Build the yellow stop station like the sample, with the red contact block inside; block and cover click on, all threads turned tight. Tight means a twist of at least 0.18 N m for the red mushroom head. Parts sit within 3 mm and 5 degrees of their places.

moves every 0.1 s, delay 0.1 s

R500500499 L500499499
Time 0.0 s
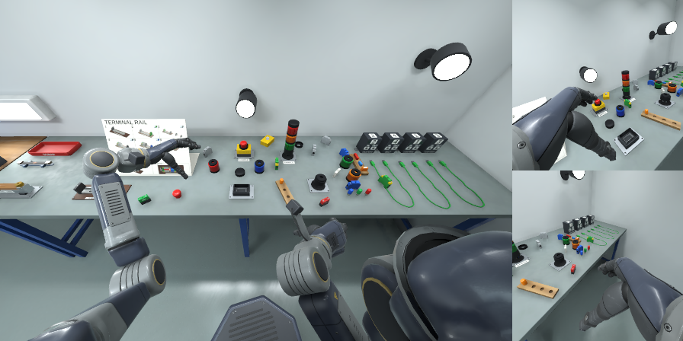C547 R540619301496585552597490523096t515488623i521606624m504606625r487607622l472604602e552624215 L440602355558579517476537410096t515512623i521394624m504394625r487393622l472396602e427618268

hold
Ri501500500r500489501l500498501
Ri502500500m501500500r500458494l502476507
Rm502500500r502436467l506446496
Rm502500500r503448447l507438468
Ri501500500r502476454l504461454
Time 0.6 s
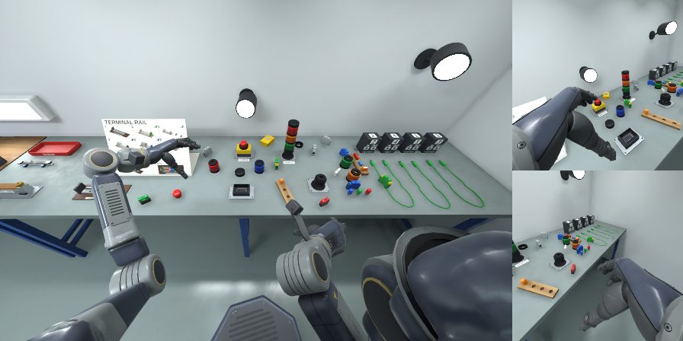C547 R540619301496585552597490523096t515488623i523605624m505606625r488565615l474579609e552625215 L440602355558579517476537410096t515512623i521394624m504394625r487393622l472396602e427618268

Rr501496475l502487462
Rr500500493l500501484
Rt500501500i500499500m500499500r500500496l501500495
R498500508500498500500t500509501i500488501m500491500l501500497e491504505
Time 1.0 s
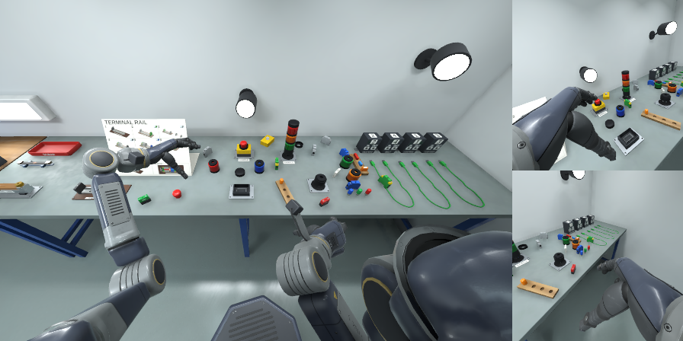C547 R540619301496585552597490523096t515488623i524605624m506606625r490540568l478539562e552625215 L440602355558579517476537410096t515512623i521394624m504394625r487393622l472396602e427618268

R493502523500495500500t500511501i500485501m500488500e482510517
R488503537499492500500t500515501i500487500m500488500l500500499e482517536
R485503546499490500500t500512500i500489500m500488500
R484504550499489500500t500513500i500488500m500488500
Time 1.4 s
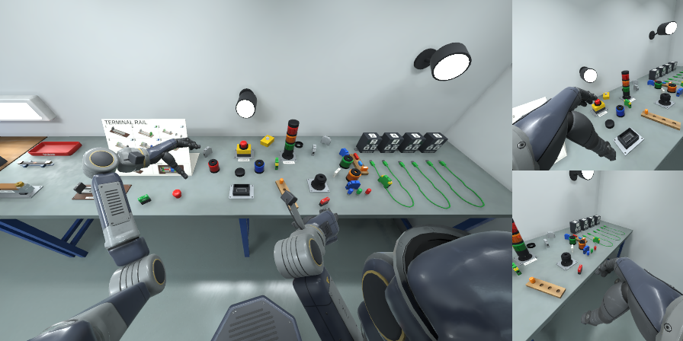C547 R537620310493585551595490530079t515499624i524591625m506595625r490540566l479539560e546629223 L440602355558579517476537410096t515512623i521394624m504394625r487393622l472396602e427618268

R484504551498488499500t500514500i500487500m500488500
R485504550499488499500t500513500i500488500m500488500
R485504550499488500500t500511500i500495500m500488500 L501499498
R486504551499487500500t500503500i500495500m500495500
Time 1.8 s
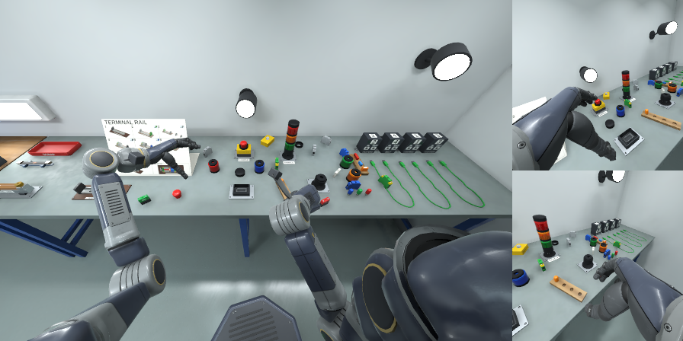C547 R530622332486587547588490546048t515515624i524576625m506581625r490540566l478539560e547634248 L440602355558579517476537410096t515512623i521394624m504394625r487393622l472396602e427618267

R490505552499485500500t500502500m500495500
R498506549498484500500t500499500i501500500m500499500
R507507544498482499500t501512498i500495499m500493498r500500499l500500499
R518507534499481499500t500503500i500499500m500498500r500500501l501500500
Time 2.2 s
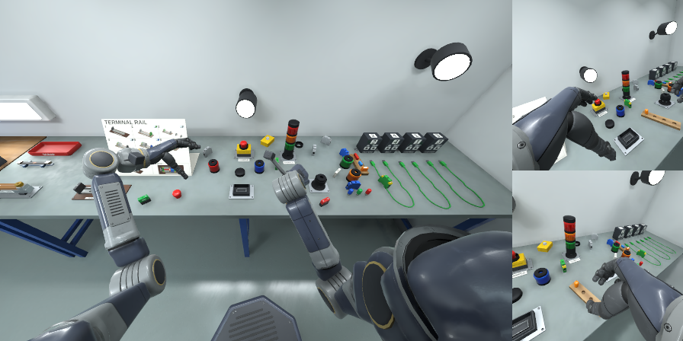C547 R526625355477588541576491564038t515520624i524572625m506573625r490540566l478539560e551632265 L440602355558579517476537410096t515512623i521394624m504394625r487393622l472396602e427618267

R528507522499481499500t501512498i499493499m500494499r500500499l501500499
R539508510499481499500t499496501i500501501m500502501r500500501l501500500
R548508500500482498500
R551508494500482498500t499494501
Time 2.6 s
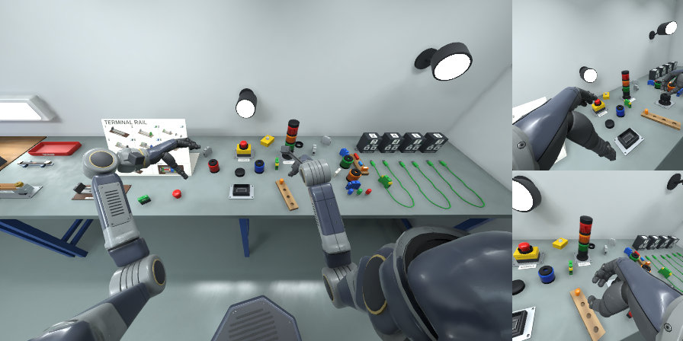C547 R537628365468590530555492583025t516528623i523568625m506568625r490540565l479539559e554631266 L440602355558579517476537410096t515512623i521394624m504394625r487393622l472396602e427618267

R549508492499481498500
R545508492499481498500
R540508492499481498500
R534507492500481497500
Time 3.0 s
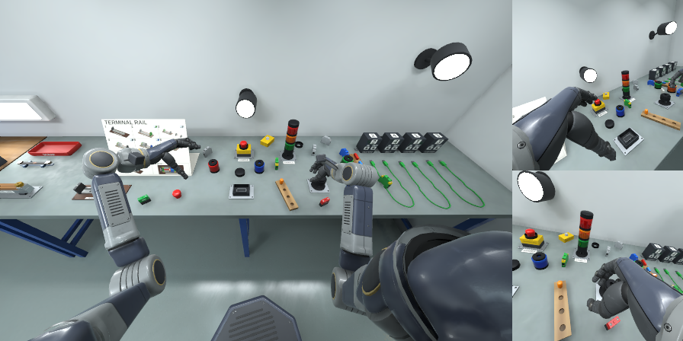C547 R559632362464591520530492595033t515522624i524571626m506571625r490540566l479539559e558631263 L440602355558579517476537410096t515512623i521394624m504394625r487393622l472396602e427618267

R528507492500481497500
R522508492500481497500
R518509493500481497500
R515512494500482497500e519492506
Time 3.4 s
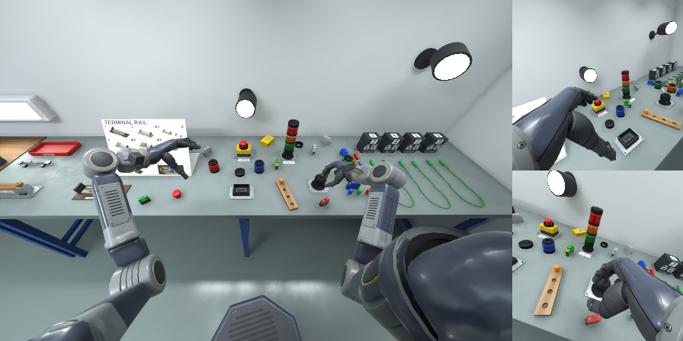C547 R571636359463593509502491600033t515522624i524571626m506571625r490540566l479539559e565629266 L440602355558579517476537410096t515512623i521394624m504394625r487393622l472396602e426618267

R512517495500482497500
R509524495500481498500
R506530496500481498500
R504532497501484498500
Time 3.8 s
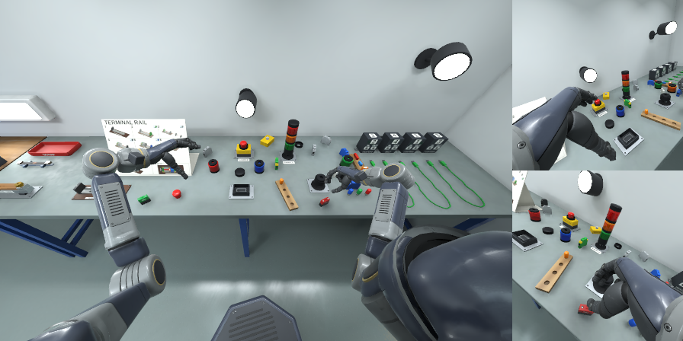C547 R577644356466594499474492596033t515522624i524571626m506571625r490540566l479539559e572625269 L440602355558579517476537410096t515512623i521394624m504394625r487393622l472396602e426618267

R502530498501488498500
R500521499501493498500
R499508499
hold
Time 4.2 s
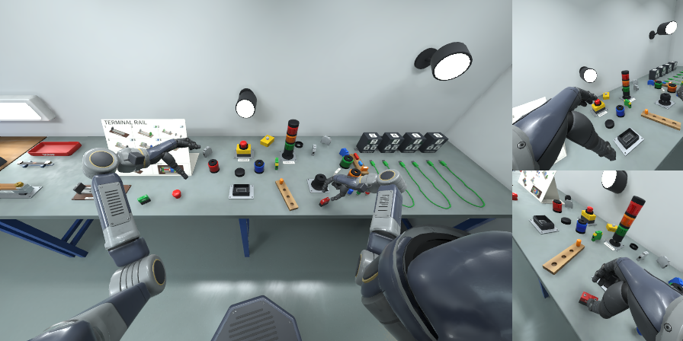C547 R579656356469595493456492589033t515522624i524571626m506571625r490540566l479539559e574624270 L440602355558579517476537410096t515512623i521394624m504394625r487393622l472396602e426618267

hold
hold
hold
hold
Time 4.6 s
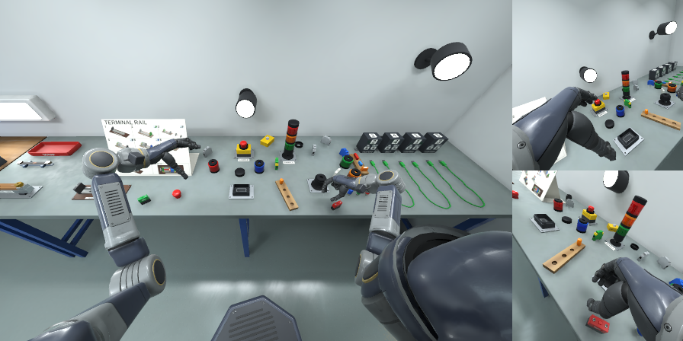C547 R579657356469595493456492589033t515522624i524571626m506571625r490540566l479539559e574624270 L440602355558579517476537410096t515512623i521394624m504394625r487393622l472396602e426618267

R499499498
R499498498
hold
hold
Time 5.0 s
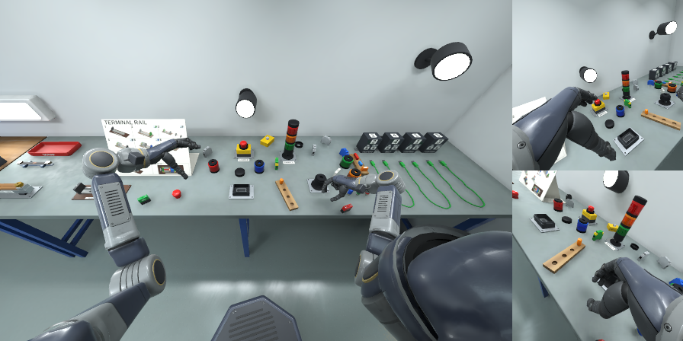C547 R578657355469595493456492589033t515522624i524571626m506571625r490540566l479539559e574624270 L440602355558579517476537410096t515512623i521394624m504394625r487393622l472396602e426618267

R500497499
R500485499
R501473498
R510470494500502500500
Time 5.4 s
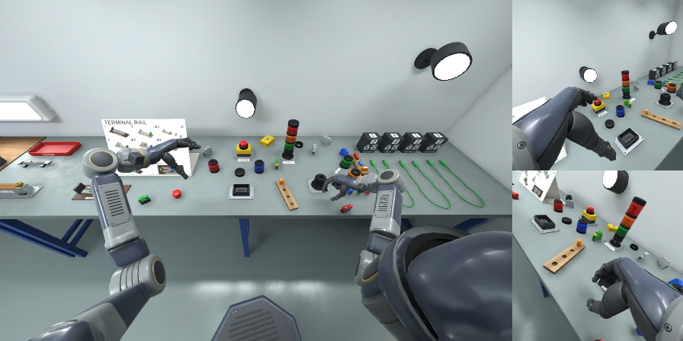C547 R578654355469595493456492589033t515522624i524571626m506571625r490540566l479539559e574624270 L440602355558579517476537410096t515512623i521394624m504394625r487393622l472396602e426618267

R521475490500504500500
R532490486500505500500
R540505483500505501500
R540515483500505501500
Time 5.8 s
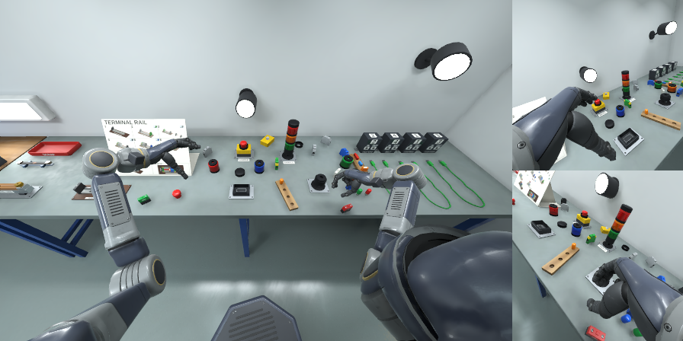C547 R587645352469595495460492591033t515522624i524571626m506571625r490540566l479539559e578622270 L440602355558579517476537410096t515512623i521394624m504394625r487393622l472396602e427618267

R534520485500505500500
R520522491
R507520496500502499500
R501512498
